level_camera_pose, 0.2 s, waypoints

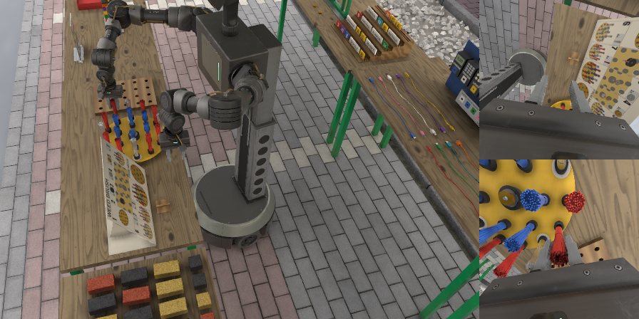R -560 1385 1529, 0 100 0, -100 0 -1, 26. L -195 1219 1063, 0 100 0, -97 0 -25, 42. Base. Camera 2343, 3 75 66, 100 -4 0
R360846632500600500400500499026 L451805516500600500403500475042 B500500500

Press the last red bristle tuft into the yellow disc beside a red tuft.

R360850632500600500400500499013 L451805516500600500403500474042
